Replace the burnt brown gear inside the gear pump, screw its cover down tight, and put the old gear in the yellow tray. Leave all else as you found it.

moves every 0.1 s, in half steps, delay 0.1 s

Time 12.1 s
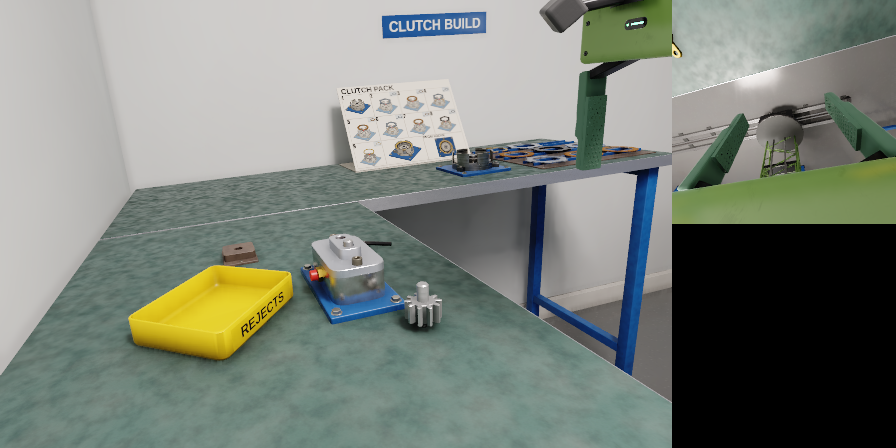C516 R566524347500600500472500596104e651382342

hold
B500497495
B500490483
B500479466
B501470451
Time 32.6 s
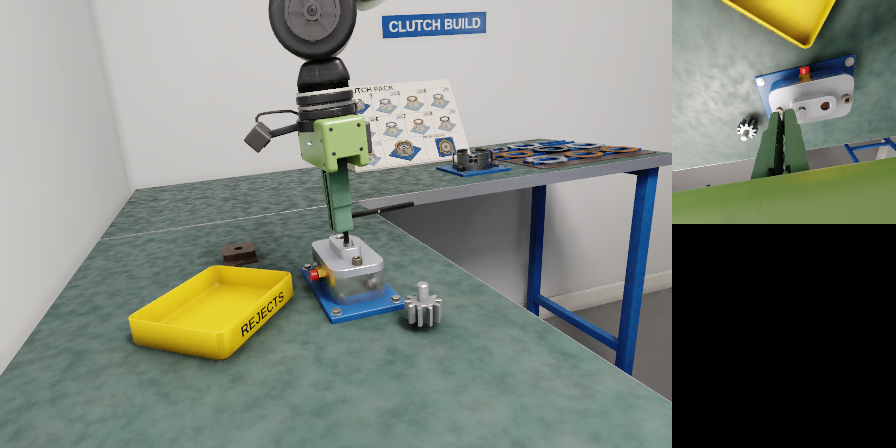C516 R500546378505600502471500596005e593419376

R500506500
R500502500
hold
hold
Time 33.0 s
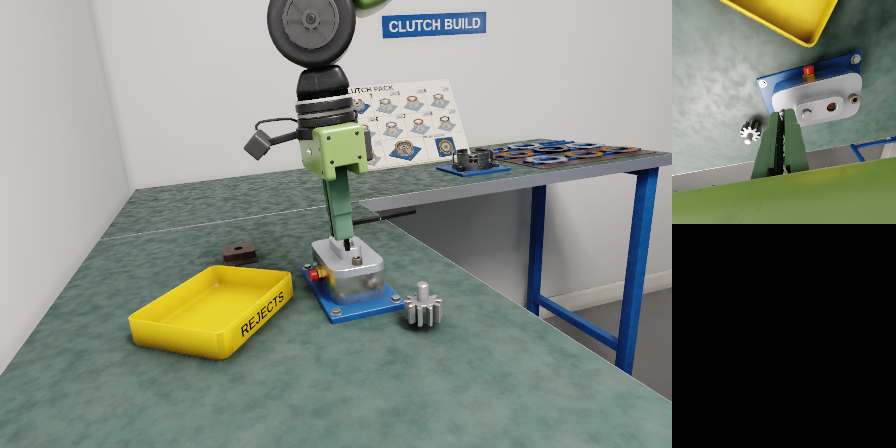C516 R500547378505600501471500596005e593419376

hold
R506504499498500512500
R512506498495498523500
R514502500496498525500
R510506499495498523500
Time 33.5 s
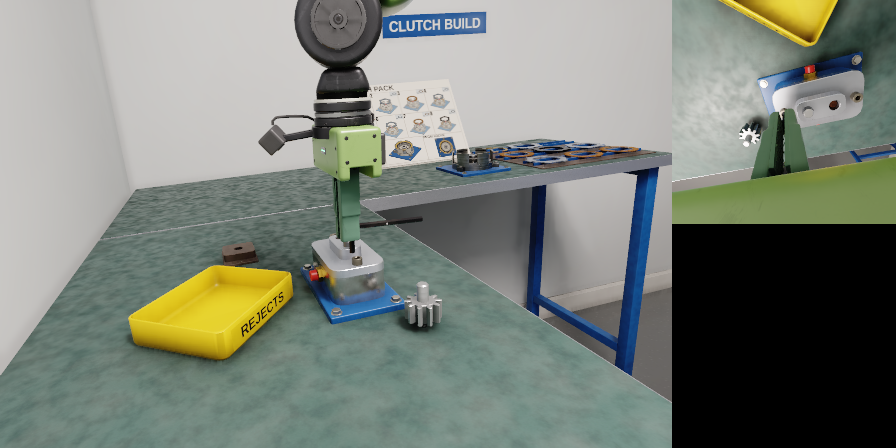C516 R502548378493600499471499596005e598414377

R506508499498498514500
R502506500
R498508498500496500500
R500504500500494498500
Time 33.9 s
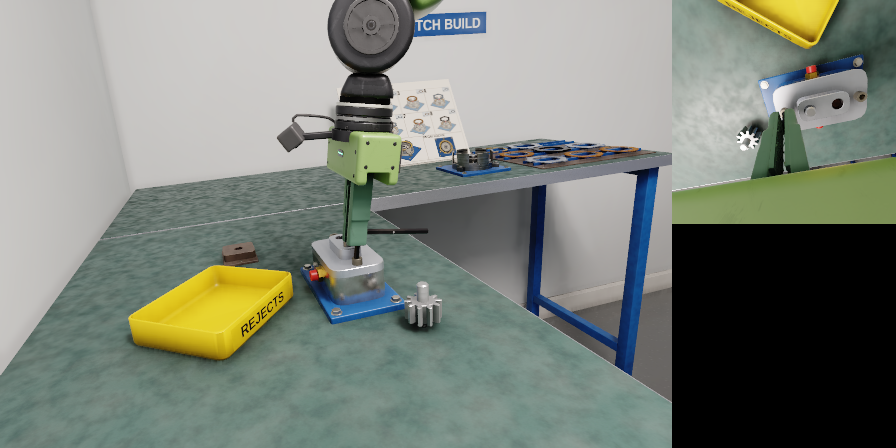C516 R502549378486599498469498595005e600412377

R502502502501502494500
R502504502502510488500
R502506500505504479500
R500506500508494474500
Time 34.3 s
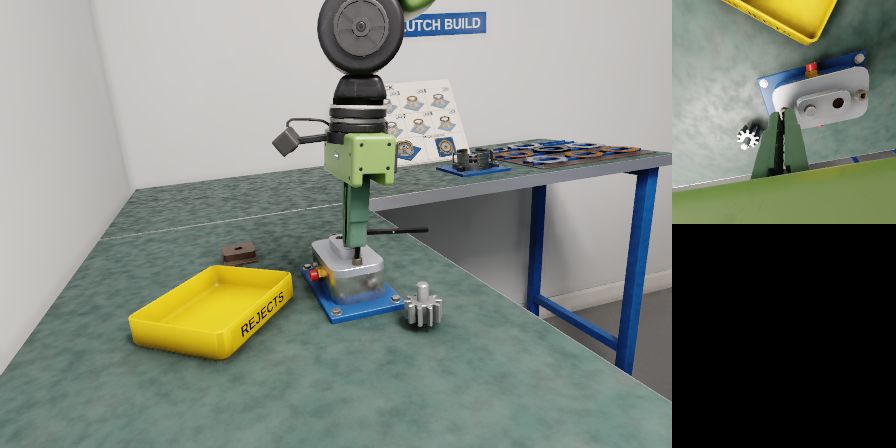C516 R503550378492600499471499596005e598413377

R500506500508496483500
R500504500
R500502500500502500500
hold
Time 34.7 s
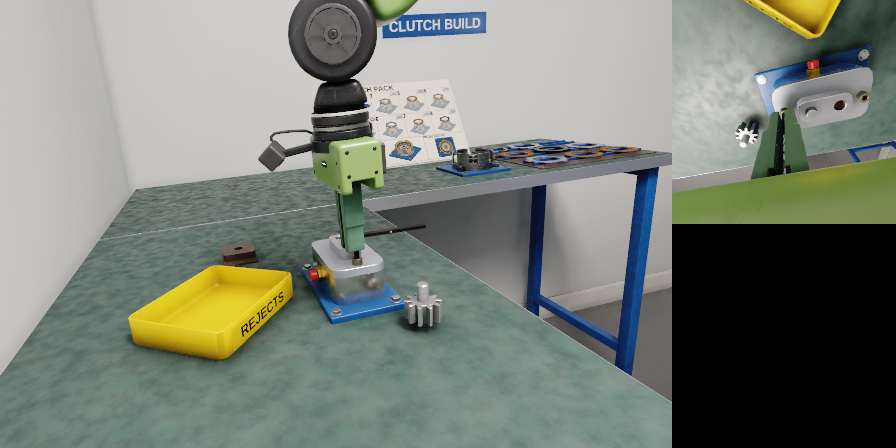C516 R503551378503600503469498595005e594418376

hold
R498502500500500500510
R498502500500500500508
hold
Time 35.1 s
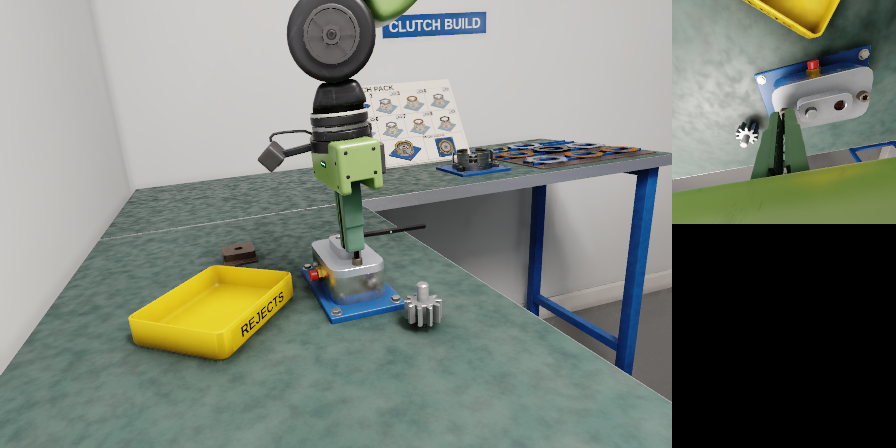C516 R503551378503600503470498595014e593419376

R500498500
R513496504498496502500
R534492511495488505500
R539488520495470505500
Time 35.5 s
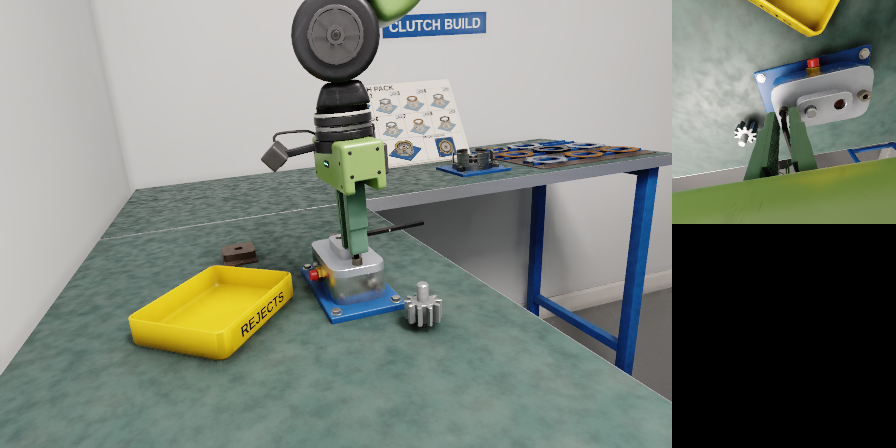C516 R506550379501600501466499594014e596416377

R524494525496444503500
R510500525500428500500
R499502522500422500500
R488500516500422500500
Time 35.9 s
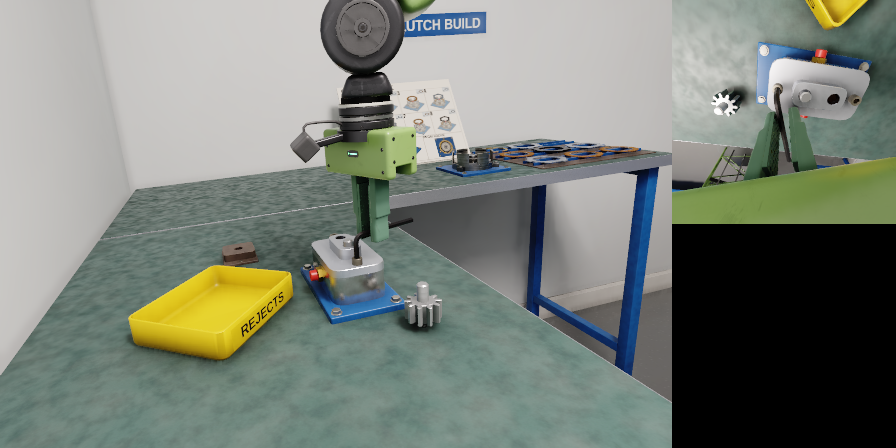C516 R509549384499600500426500567014e599413380

R481502511500422500500
R481500505500420500500
R478500499502418500500
R483500494510446499500
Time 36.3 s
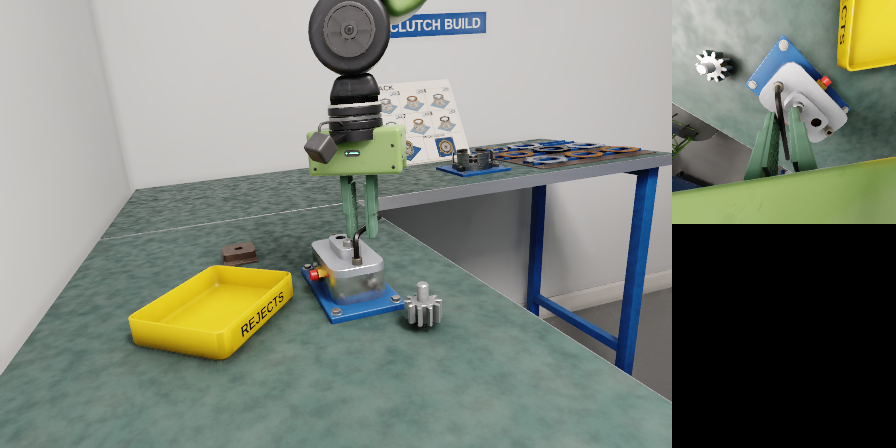C516 R505549386500600500401500513014e596416381

R497498492522492497500
R503494491532514497500
R501496492536512497500
R499496496526504498500
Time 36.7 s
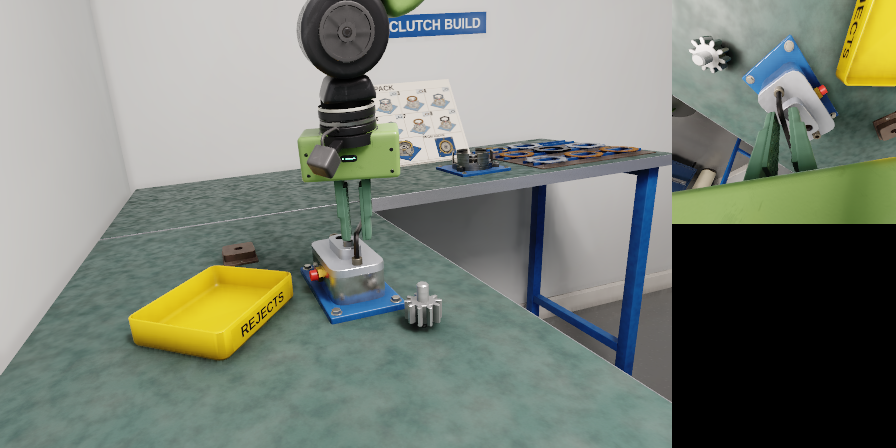C516 R504549384503598520401500513014e595417373

R500498498
R502498502504500499500
hold
R500502498500500500500
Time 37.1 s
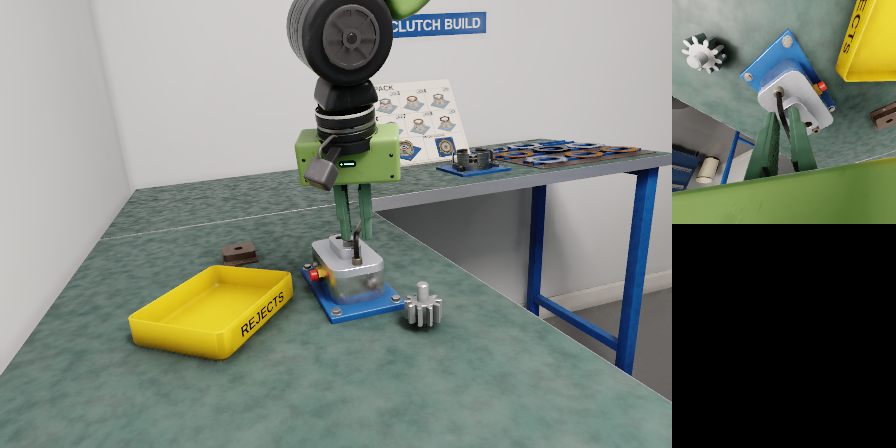C516 R504548384503597526401500513014e595417371

hold
hold
R500500500500500500486
hold
hold
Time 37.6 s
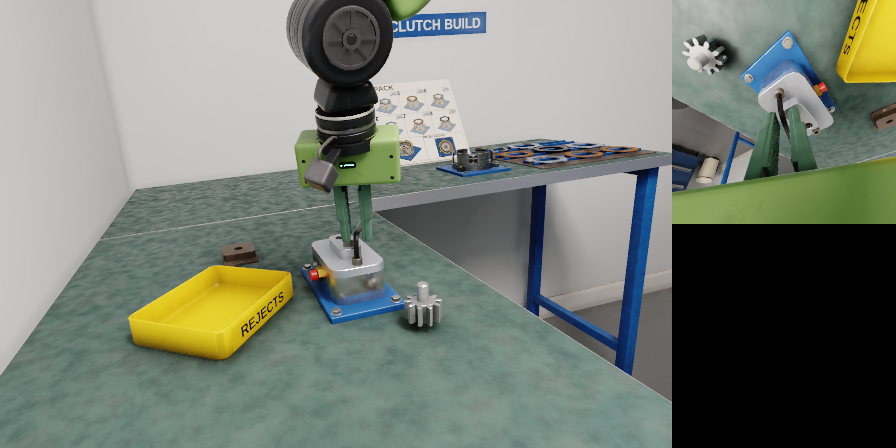C516 R504548384503597525401500513007e594417371

hold
hold
R500488502500502500500
R499470506498504500500
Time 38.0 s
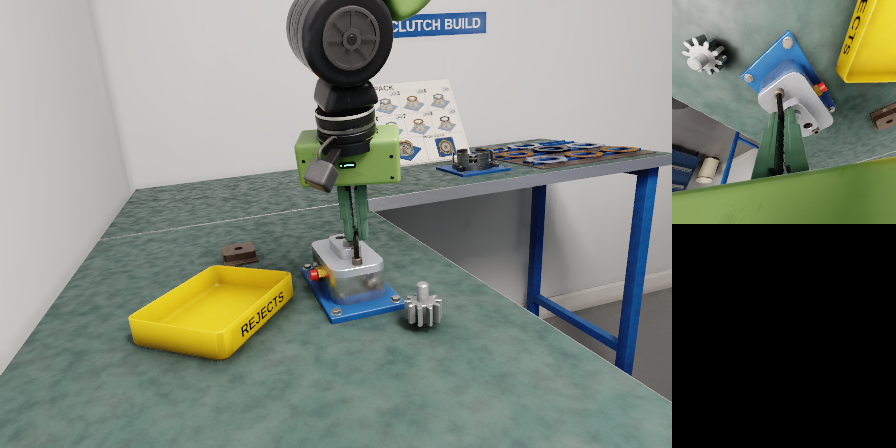C516 R504548384503597525401500513005e595417371

R500462524495518505500
R497470549490542512500
R494482570484562515500
R496490581480572513500
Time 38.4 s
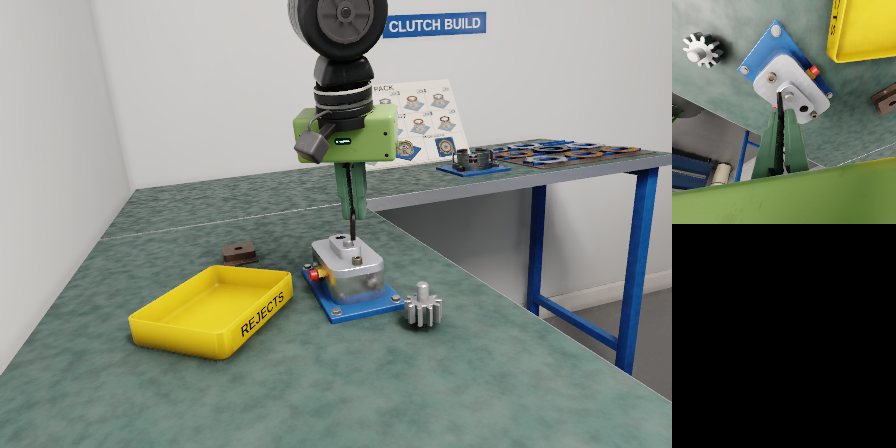C516 R504542391503598519406496534005e598414379

R495498590479578511500
R494502594477582509500
R494502594477584506500
R494500594476584502500
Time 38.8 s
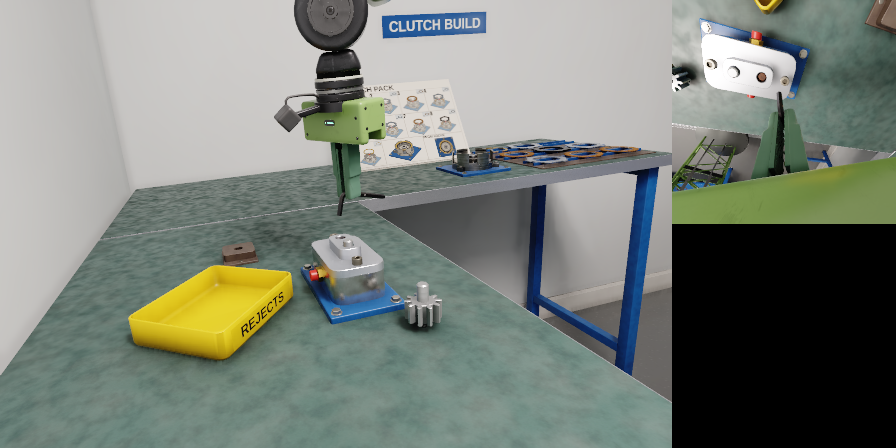C516 R503541410501600502442499582005e598416396

R496506592477582497500
R495514590479578493500
R496522569483562492500
R496526543489538496500
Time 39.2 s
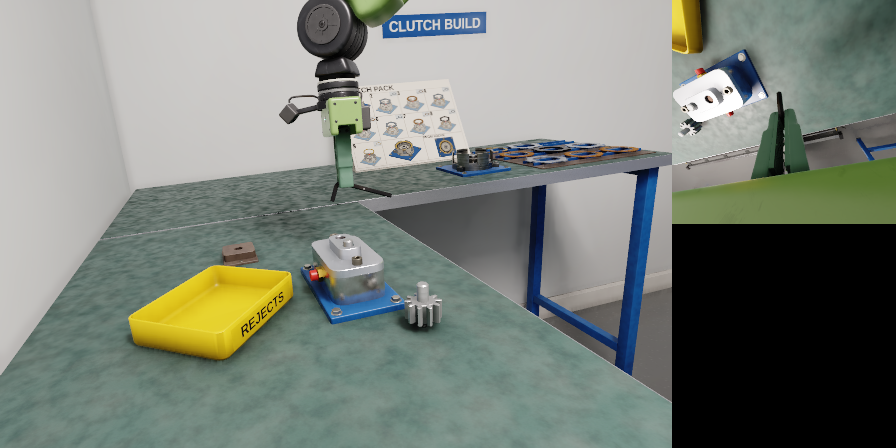C516 R502543428500599486492514599005e597420410

R499540518492518499500
R499560504492506501500
R499568494484500500500
R500566490472498500500
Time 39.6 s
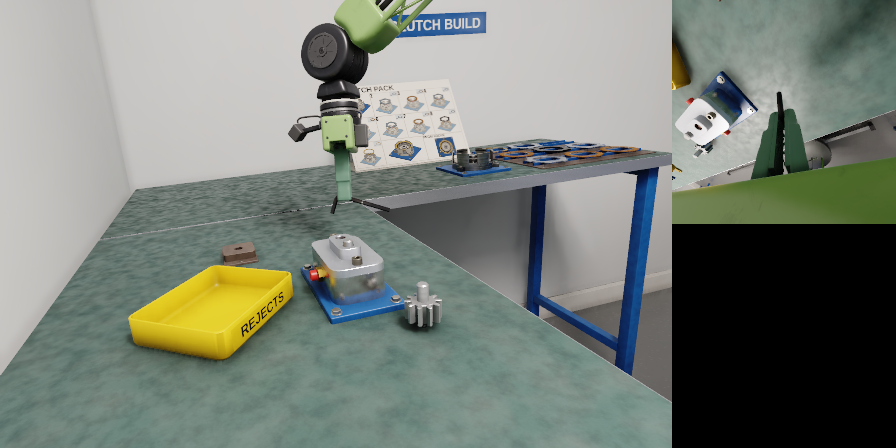C516 R501554433499597477511523597005e592428418

R501552494472500502500
R499536496484500502500
R499518496
hold
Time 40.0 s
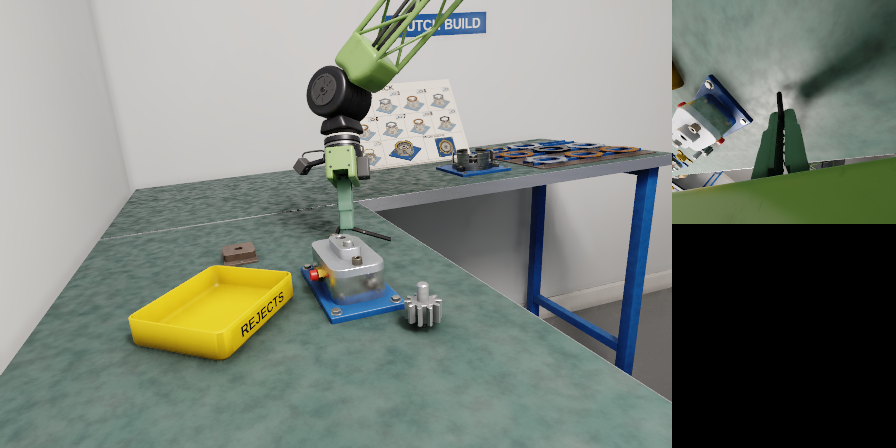C516 R501563432498593463510537592005e589435423

hold
hold
R500500500500500498536
R500498500
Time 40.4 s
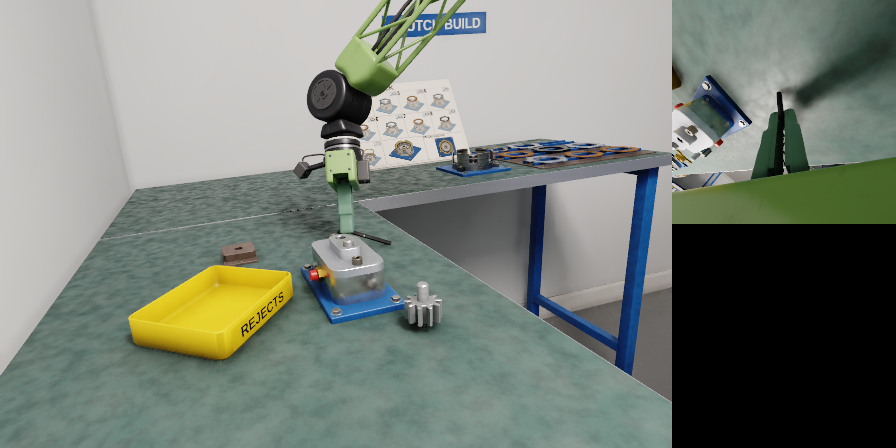C516 R501564432499593463511537592006e588435424

R500494500
R502470500
R500446500
R499430496500504500500
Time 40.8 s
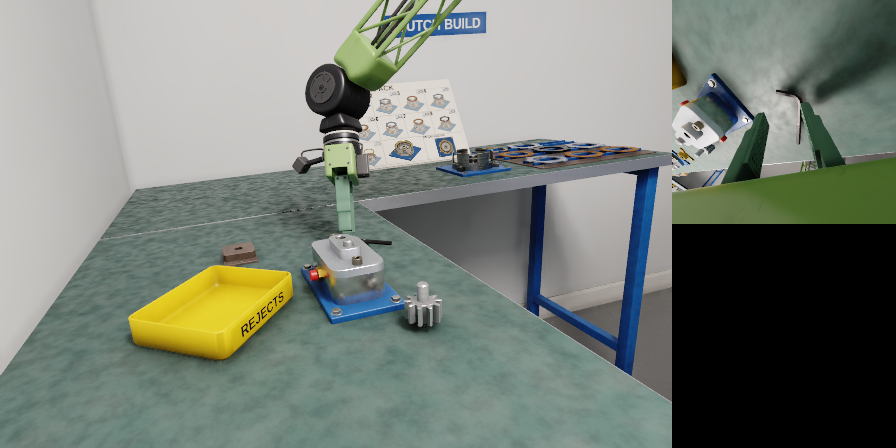C516 R501558432499593463511537592042e591432423

R497432490504510497500
R497440480507522491500
R494456471510534486500
R492476461514544486500
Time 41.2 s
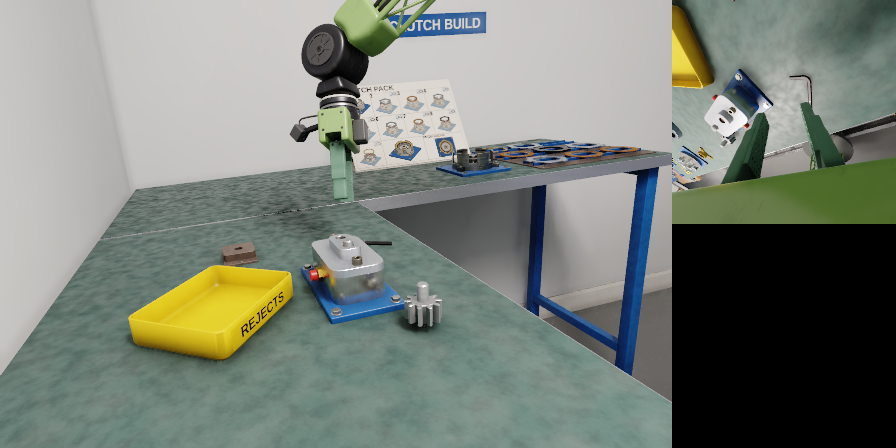C516 R501545428499595467527532591042e595425417

R491490455518552485500
R491496451518556483500
R491498453518556485500
R491500455519556489500
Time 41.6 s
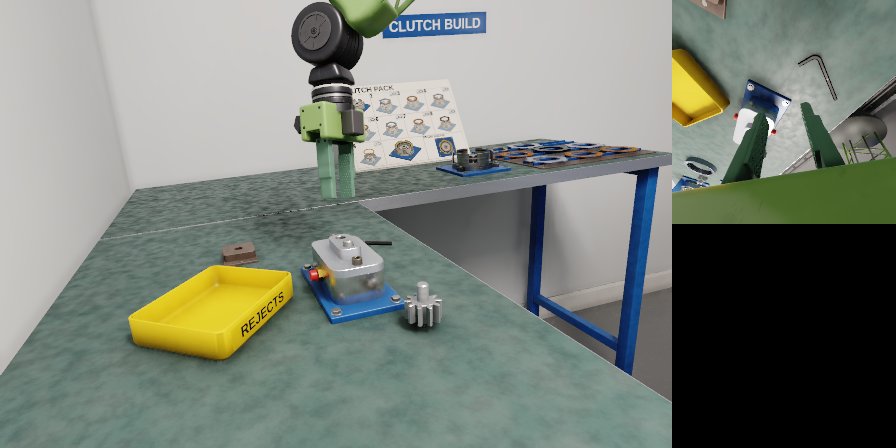C516 R499544418499598481564515575042e595421406

R491502455519556491500
R491506455517556493500
R491512455518556495500
R492518459518552495500
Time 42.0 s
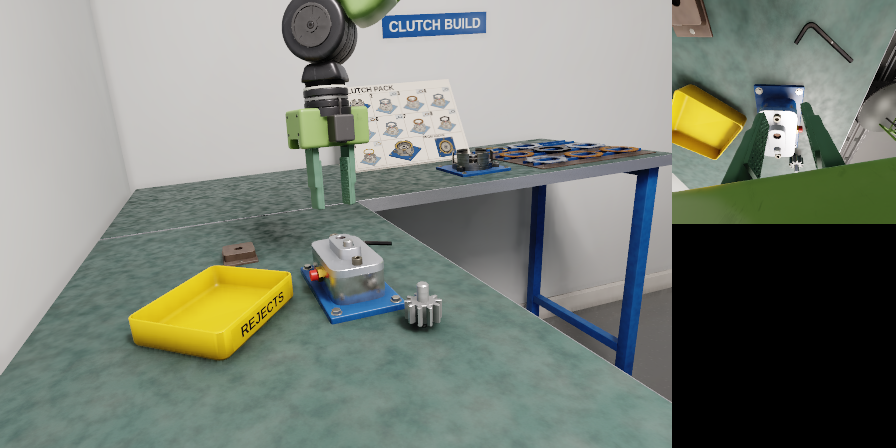C516 R497545408499600494590503543042e594420396

R494530473512534498500
R498538488504516499500
R500538498
R500530498
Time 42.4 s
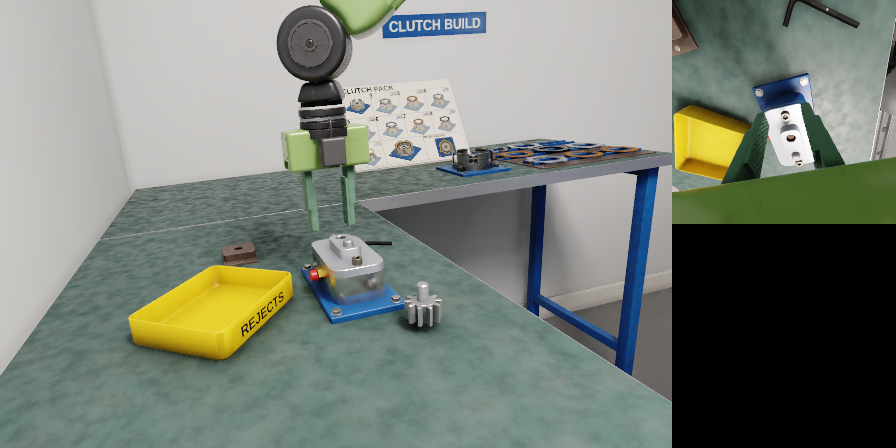C516 R496551405500600500596500528042e591422392

R500516500
hold
R500500500
hold
